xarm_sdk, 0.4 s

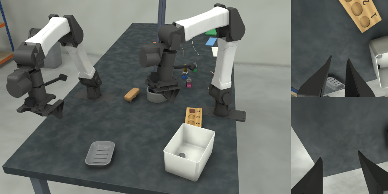R 400 -291 969, 4 3 -100, 2 100 3, 75. L 226 114 994, 7 -14 -99, 71 70 -5, 33. Camera 1136 325 1561, -81 -28 -51, -30 95 -4
right.set_servo_cartesian([399.6, -291.5, 969.0, 178.0, 2.4, 178.6])
right.set_gripper_position(850)
left.set_servo_cartesian([226.1, 114.4, 993.7, -176.9, 8.7, 135.2])
left.set_gripper_position(374)

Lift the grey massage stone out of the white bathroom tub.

right.set_servo_cartesian([399.6, -291.4, 968.9, 178.0, 2.4, 178.6])
left.set_servo_cartesian([293.4, 132.1, 994.7, -173.2, 11.9, 150.8])
